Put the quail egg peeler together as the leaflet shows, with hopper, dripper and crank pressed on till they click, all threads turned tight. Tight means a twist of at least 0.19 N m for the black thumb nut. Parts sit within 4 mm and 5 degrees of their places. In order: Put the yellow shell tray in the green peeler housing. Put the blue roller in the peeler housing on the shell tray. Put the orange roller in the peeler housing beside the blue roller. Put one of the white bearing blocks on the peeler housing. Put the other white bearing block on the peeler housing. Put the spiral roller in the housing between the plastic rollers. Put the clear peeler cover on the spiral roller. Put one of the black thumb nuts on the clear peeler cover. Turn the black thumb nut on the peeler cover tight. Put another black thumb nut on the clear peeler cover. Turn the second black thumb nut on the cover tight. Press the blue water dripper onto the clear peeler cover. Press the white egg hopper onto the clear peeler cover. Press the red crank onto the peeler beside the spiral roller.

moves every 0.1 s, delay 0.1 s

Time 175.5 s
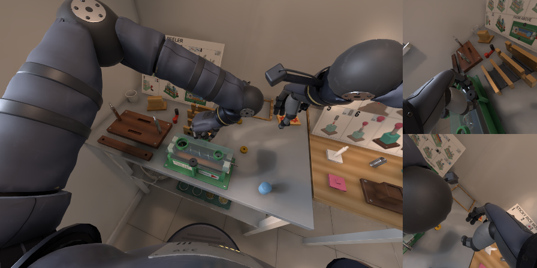C552 R555575323501600499519501598036t515521624i524573625m507572625r490540566l479539559e626531270 L503606332500600500594500466022t515473625i524436626m506436626r490460566l479461560e457523321 E506552

L501500500500516500500t501490497i499504498m500504497r500500498l500500498
L501500500500538500500t501485496i499505497m500507497r500500497l501500497
L500499500500551500500t501490498m500505498
L499499500500554500500t500490498m500506498r500500497l501499497e465496501
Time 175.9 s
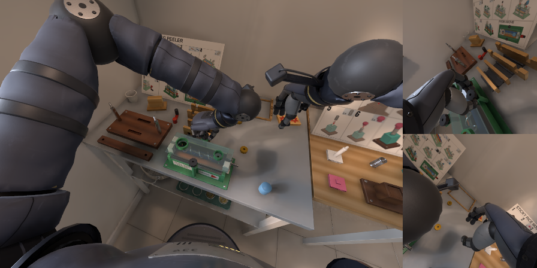C552 R555575323501600499519501598036t515521624i524573625m507572625r490540566l479539559e626531270 L504606332500600499582500443020t515472624i524437625m506436625r490460564l479461558e454522320 E506552

L499499500500554500500t500489497i499506499r500500497
L500499500500553499500t500487496m500506497l500500498
L500499500500553499500i499506498r500500497l500500498
L500499500500554499500l500500498e447500490
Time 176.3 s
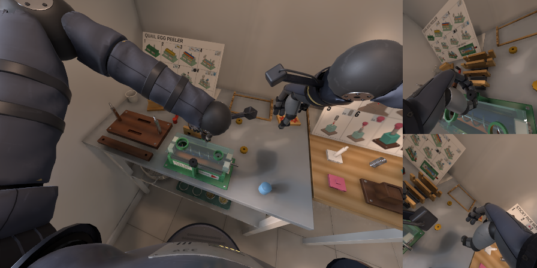C552 R555575323501600499519501598036t515521624i524573625m507572625r490540566l479539559e626531270 L504606332499600499515500401019t516472624i524437625m506437625r490460561l479460555e437520320 E506552

L500499500500554500500m500506498r500499497l500499498e451499487
L500499500500553500500l500499498e458497485
L500499500500545499500e471493486
L500499500500534499500t499487497r500499498l500499499
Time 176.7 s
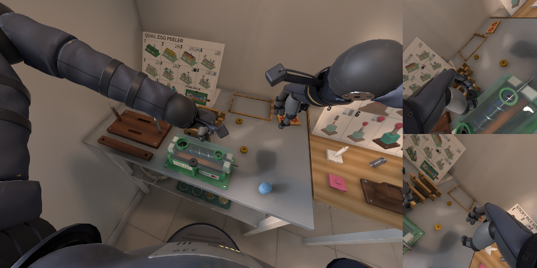C552 R555575323501600499519501598036t515521624i524573625m507572625r490540566l479539559e626531270 L504606332499600500440499420019t516471624i524437625m506437625r490459558l479460553e418520315 E506552

L500499500500528499500
L500499500499526499500e507477492
L500499500500524500500r499499499l500499499e511480495
L500499501501521500500e499503501
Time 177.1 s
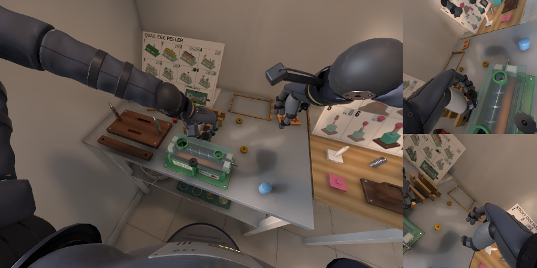C552 R555575323501600499519501598036t515521624i524573625m507572625r490540566l479539559e626530270 L504606332500600500410500456019t516471624i524437625m506437625r490458556l478459551e416513311 E506552

L500499501500519499500
L500499501500518499500
L500499501500519500500
L500499500500520500500
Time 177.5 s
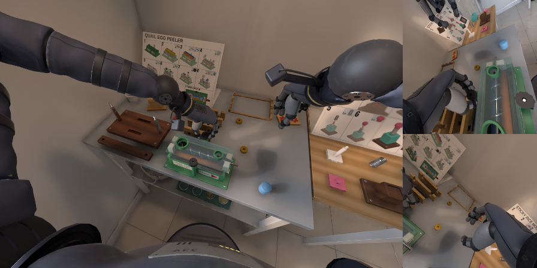C552 R555575323501600499519501598036t515521624i524573625m507572625r490540566l479539559e626531270 L504606332500600500402500480019t516471624i524437625m506437625r490458556l478458551e411520313 E506552

L500499500500526500500
L500499500500536500500
L500499500500543500500e514532513
L500500500500549500500
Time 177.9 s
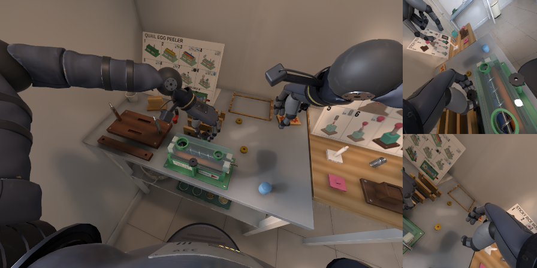C552 R555575323501600499519501598036t515521624i524573625m507572625r490540566l479539559e626531270 L504606332500600500403500523019t516471624i524437625m506437625r490458556l478458551e409536317 E506552

L500499500500553500500t498488496r500499500e538519517
L500499500500555500500
L501499500500555501500e549506513
L500499500500555501500
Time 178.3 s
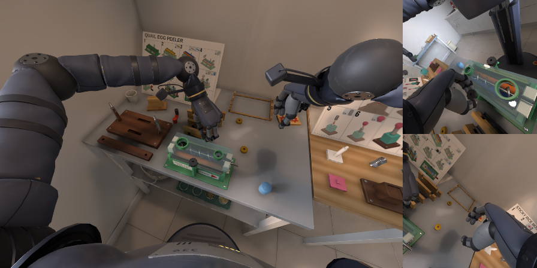C552 R555575323501600499519501598036t515521624i524573625m507572625r490540566l479539559e626531270 L503606332501600500437500577019t516471624i524436625m506437625r490457556l478458551e422545323 E506552

L500499500500555501500e550500507
L500499500500554501500
L500499500501548502500e538496501
L500499500501528502500
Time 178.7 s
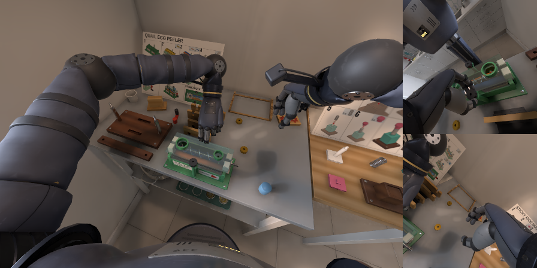C552 R555575323501600499519501598036t515521624i524573625m507572625r490540566l479539559e626531270 L504606332502600499522501598019t516471624i524437625m506437625r490457556l478458551e442546326 E506552

hold
hold
hold
Lt498492498i499505499m500505498
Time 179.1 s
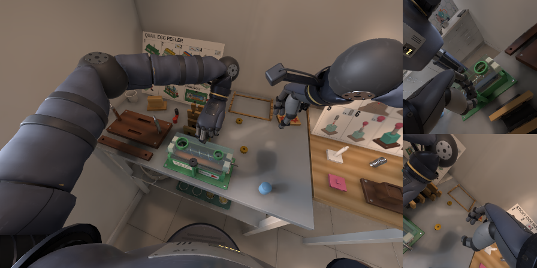C552 R555575323501600499519501598036t515521624i524573625m507572625r490540566l479539559e626531270 L504606332500600499545501590019t516471624i524437625m506437625r490457556l478458551e447545326 E506552

Lt500498500i500501500m500501500
Lt500501500i500499500m500499500
L500499500500497500500t500502500i500498500m500498500
L500499500500478500500t500503500i500496500m500497500
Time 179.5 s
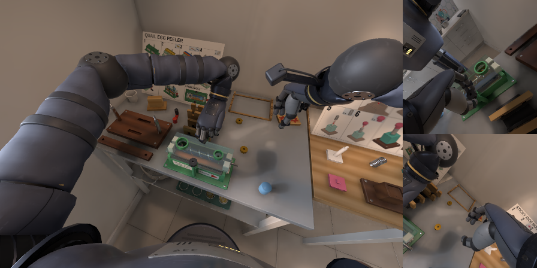C552 R555575323501600499519501598036t515521624i524573625m507572625r490540566l479539559e626531270 L504606332500600499545501590021t516472624i524436625m506436626r490457556l478458551e447545326 E506552

L500500500500458500500t500505500i500495500m500494500r500500501l500500501e469502499
L499501500500448500500t500503500i500496500r500502504l500502503
L498500500500446500500t500502500r500501503l501503504e452498494
L499500499500446499500m500499499r500502506l501501503
